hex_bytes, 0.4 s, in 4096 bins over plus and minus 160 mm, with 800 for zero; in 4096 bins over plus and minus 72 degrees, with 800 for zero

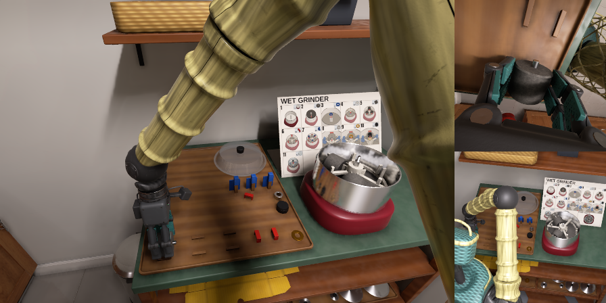R -165 517 349, 3 99 -15, 16 -15 -97, 59. Base. Head 8 34. Camera 565, 0 56 83, 100 0 0

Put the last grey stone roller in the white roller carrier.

81082471D8008008008F6800800800800800
